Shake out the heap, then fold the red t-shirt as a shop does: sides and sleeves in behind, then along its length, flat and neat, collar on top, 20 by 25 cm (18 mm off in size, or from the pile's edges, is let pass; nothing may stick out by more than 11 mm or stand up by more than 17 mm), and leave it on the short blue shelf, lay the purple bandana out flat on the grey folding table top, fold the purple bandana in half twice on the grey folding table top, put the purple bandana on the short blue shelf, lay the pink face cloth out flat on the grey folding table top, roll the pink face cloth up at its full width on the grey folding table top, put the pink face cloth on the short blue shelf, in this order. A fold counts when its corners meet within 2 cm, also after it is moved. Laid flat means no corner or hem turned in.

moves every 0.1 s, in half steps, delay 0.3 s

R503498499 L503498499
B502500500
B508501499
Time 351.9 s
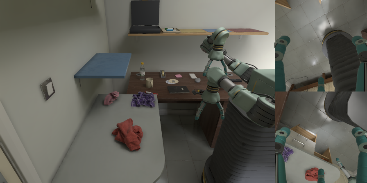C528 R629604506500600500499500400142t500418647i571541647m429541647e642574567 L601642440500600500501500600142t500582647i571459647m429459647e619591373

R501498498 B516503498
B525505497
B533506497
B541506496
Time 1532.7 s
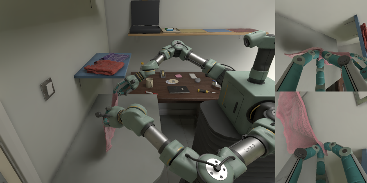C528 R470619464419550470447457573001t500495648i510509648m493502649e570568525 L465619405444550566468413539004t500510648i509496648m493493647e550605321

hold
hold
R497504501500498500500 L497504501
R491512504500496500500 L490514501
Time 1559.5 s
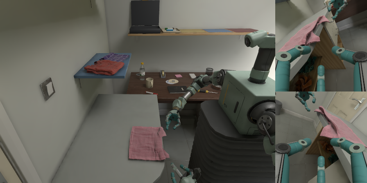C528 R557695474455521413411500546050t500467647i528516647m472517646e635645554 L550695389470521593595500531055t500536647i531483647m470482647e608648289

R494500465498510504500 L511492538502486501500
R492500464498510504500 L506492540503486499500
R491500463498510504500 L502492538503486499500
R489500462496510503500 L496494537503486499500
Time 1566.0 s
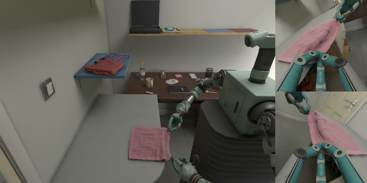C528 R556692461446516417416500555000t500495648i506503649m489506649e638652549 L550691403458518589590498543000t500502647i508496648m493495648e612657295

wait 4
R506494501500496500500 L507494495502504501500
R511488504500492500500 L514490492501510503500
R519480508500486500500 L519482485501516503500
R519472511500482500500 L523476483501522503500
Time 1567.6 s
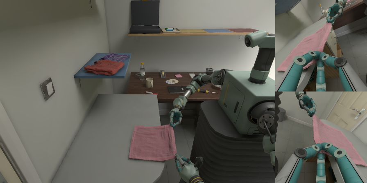C528 R559683464462515409408500539000t500495648i506503649m489506649e632642555 L554683399477515596597500523000t500502647i508496648m493495648e603645289

R472456505496484503500 L470456497502518501500
R469458506495484502500 L468458501504516502500
R465462506496484500500 L465460501504516500500
R463464505496484500500 L463464500504514500500m528518478
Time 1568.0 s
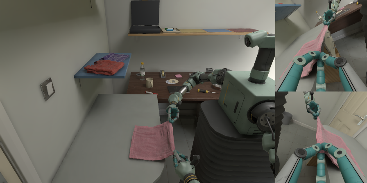C528 R556675465472513405404500528000t500495648i506503649m489506649e626638556 L550676398488512598599500513000t500502647i508496648m493495648e596639289

R460466506497486501500 L459466500504514500500
R460470506497488501500 L459470500504514500500
R464476503497490501500 L465476501502512501500
R472482501497492501500 L472482501502508501500
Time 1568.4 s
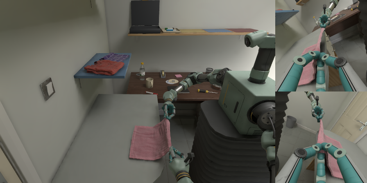C528 R550669466481511402402501519000t500495648i506503649m489506649e619638555 L545669399497510599600500503000t500502647i508496648m493495648e589636291

R484488500 L484488500
hold
hold
hold
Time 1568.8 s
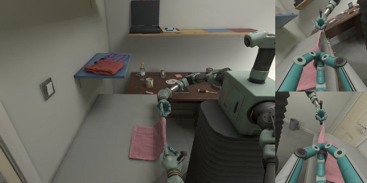C528 R544665466488509401401501513000t500495648i506503649m489506649e613639553 L538665399504509600600500496000t500502647i508496648m493495648e583635294

hold
hold
R501498498501498507500 L501498498501502507500
R500498500503498515500 L501498498500502516500
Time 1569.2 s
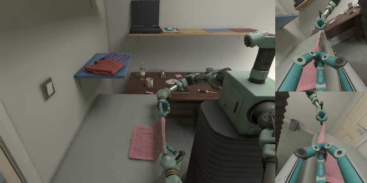C528 R543664467488509401401500512000t500495648i506503649m489506649e612639553 L537664399504508600600500496000t500502647i508496648m493495648e582635294

R500498500504498530500 L500498500501504528500
R500498500505498537500 L500498500500504537500
R500498500504496543500 L498498499502504542500
R500498500506496544500 L498498499501504544500
R498498499505496546500 L498498499501504544500
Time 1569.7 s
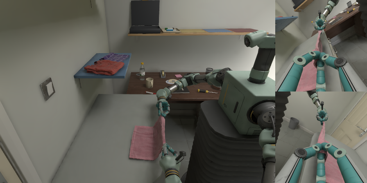C528 R543664467488509401401493511000t500495648i506503649m489506649e611639552 L537664399505508600600508495000t500502647i508496648m493495648e582635294

R498498499505496546500 L498498499501504544500
R498496499505496546500 L498498499503504545500
R499498502506496544500 L498498499502504547500e503518506
R499496502506496544500 L498496499502504547500
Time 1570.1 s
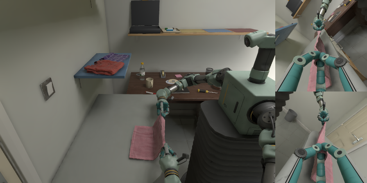C528 R542665467488509401406468508000t500495648i506503649m489505649e612641552 L537664399505509599594532492000t500502647i508496648m493495648e583637295

R497498501506496544500 L500496500502504547500
R498496499505496546500 L499496502503504545500
R498498499505496546500 L499496502501504544500
R500496500505496546500 L497498501501504544500
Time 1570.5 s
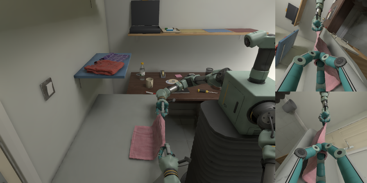C528 R542664467488509401415447505000t500495648i506504649m489505649e612642551 L536664399505509599584553491000t500502647i508496648m493495648e584639295

R499496502505496546500 L498498499500504546500
R500496500507496545500 L498498499502504547500
R498498499506496544500 L498496499502504547500
R498498499506496544500 L500496500503504545500
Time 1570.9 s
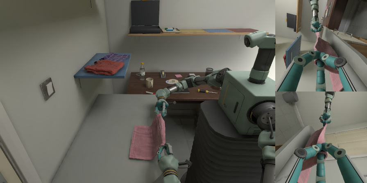C528 R541664467488509401435424501000t500495648i505504649m489505649e612644550 L535664399505509599565575490000t500502647i508496648m493495648e584641296

R498498499505496546500 L498496499503504545500
R498496499505496546500 L500498500503504545500
R498496499505496546500 L497498501503504545500
R498496499505496546500 L499498502500504546500
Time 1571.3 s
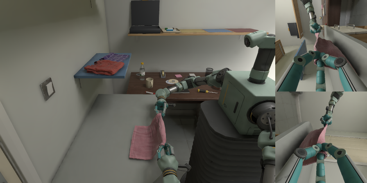C528 R540664467488509401456410497000t500495648i505504649m489504649e612645549 L535664399505509599542590489000t500502647i508496648m493495649e585642296

R499496502505496546500 L497496501500504546500
R500498500506496544500 L498496499500504546500
R499498502506496544500 L498498499503504545500
R498498499505496546500 L498498499503504545500
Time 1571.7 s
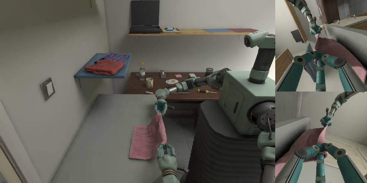C528 R540664467488509401482402493000t500495647i505504649m489504649e612647549 L534664399505509599517598490000t500502647i508496648m493495649e585644297

R498496499505496546500 L500498500503504545500
R498496499505496546500 L500496500502504547500
R497496501506496544500 L500496500502504547500
R499498502506496544500 L498496499502504547500
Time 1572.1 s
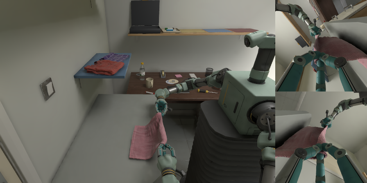C528 R539664467488509401508401490000t500496647i505504649m488504649e612649548 L534664399505509599491599491000t500502647i508496648m493495649e586646298

R500498500505496546500 L497496501503504545500
R500498500505496546500 L497498501501504544500
R498498499506496544500 L500498500501504544500
R498496499504498539500 L500498500502504538500
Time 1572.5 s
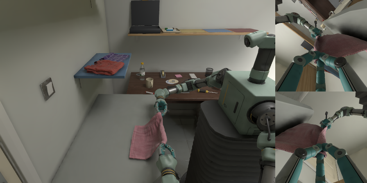C528 R539664467488509401534407487000t500496647i505505649m488503649e612650547 L533664399505509599464593493000t500502647i508496648m494495649e586648299

R500496500504498530500 L500496500502502530500
hold
R502496501501500507500
L503498499
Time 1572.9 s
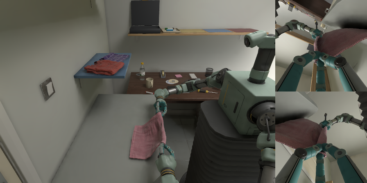C528 R538664467488509401557419486000t500496647i505505649m488503649e612652546 L532664399505509599442581495000t500502647i507496648m494495649e587649300

R501498498499500502500
R501498498
hold
hold
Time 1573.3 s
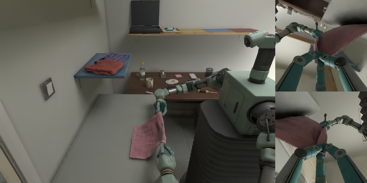C528 R538664467488509401563423485000t500496647i505505649m488503649e613652545 L532664399504509599436577496000t500502647i507496648m494495649e587650300

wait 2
R502496501501500507500 L500496500500502509500
R502496501502498517500 L500496500501502519500
R500496500504498530500 L498496499502504530500
R498498499505496537500 L498498499502504538500
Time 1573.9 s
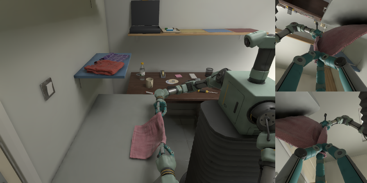C528 R538664467488509401563424486000t500496647i505505649m488503649e612652545 L532664399504509599436577496000t500502647i507496648m494495649e587650300

R497498501506496544500 L497498501503504545500
R497498501505496546500 L497498501502504547500i473515479
R497496501505496546500 L496498500502504547500
R497496501505496546500 L496498500502504547500
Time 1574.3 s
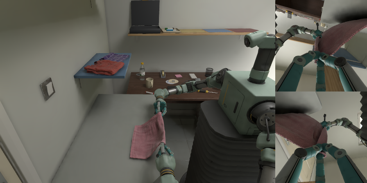C528 R538664467488509401573433485000t500496647i505505649m488503649e612653545 L532664399505509599426567497000t500502647i507496648m494495649e587650300

R497498501506496547500 L496496500502504547500
R497498501506496547500 L497496501502504547500
R497498501506496547500 L498496499502504547500
R496496500505496546500 L498498499502504547500
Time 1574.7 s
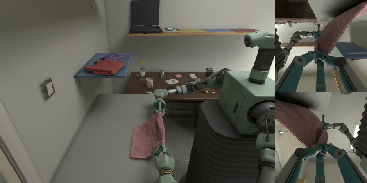C528 R537664467488509401587452485000t500496647i505505649m488503648e612654544 L531664399505509599412548500000t500502647i507496648m494495649e587652302

R496496500505496546500 L496498498502504547500
R496498500505496546500 L497498501502506547500
R497498501506496547500 L497498501502506547500
R498498499506496547500 L497498501502504547500
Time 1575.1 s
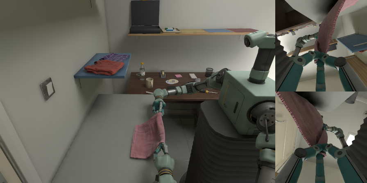C528 R536664467488509401597478486000t500496647i504505649m488503648e612655543 L530664399505509599403522503000t500502647i507496648m494495648e587654303

R498496499506496547500 L496498500502504547500
R498498499505496546500 L497496501502504547500
R497496501505496546500 L496496500502504547500
R496498500505496546500t500521487 L497496501502504547500
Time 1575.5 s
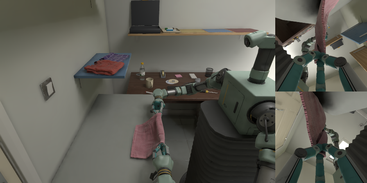C528 R535664468488509401599508489000t500496647i504505649m488502648e611657541 L529664399505509599401491506000t500502647i507496648m494495648e587655304

R496496500506496547500 L497498501502504547500
R496498500506496547500 L497498501502504547500
R497496501505496549500 L496498498502504547500
R497496501504496548500e492512485 L496498498502504547500
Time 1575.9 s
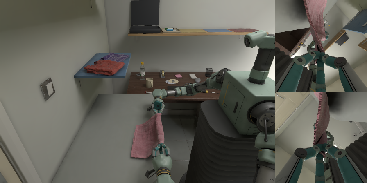C528 R534664468488509401593535492000t500496647i504506649m488502648e610658540 L528664399505509599407465508000t500502647i507495648m494495648e587657306

R497496501505496546500 L497498501502504547500
R496498500505496546500 L497498501502504547500
R497498501505496546500 L497496501502504547500
R496498498505496546500 L496496500503504545500
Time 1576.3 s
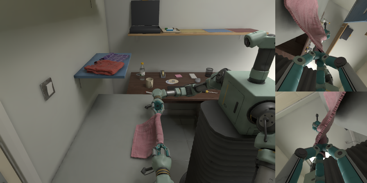C528 R533664468488509401580559495000t500497647i504506649m488502648e610659539 L527664399505509599420441509000t500502647i507495648m494495648e587658307

R498498499506496540500 L497496501501504539500
R498498499504496530500 L498498499502504530500
R500496500502498517500 L500498500501502519500
hold
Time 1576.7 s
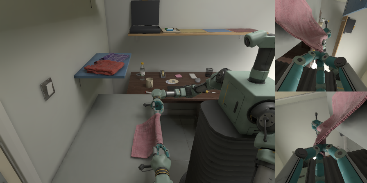C528 R532664468488508401565576498000t500497647i504506649m488502648e609660537 L527664399505509599436424510000t500502647i507495648m494495648e586659308

R503498499501500503500
hold
L503496499
hold
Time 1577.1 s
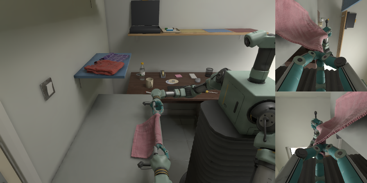C528 R532664468488509401551586501000t500497647i504506649m488502648e609660537 L526664400505509599450414510000t500502647i507495648m494495648e586659309

R502496501500500504500 L503496499500500504500
R500496500500500512500 L501498498500502512500
R500496500501498523500 L500498500501502523500
R498496499504498534500 L498496499502504533500
R497496501505496541500 L497496501503504540500
R497496501506496544500 L497496501501504544500
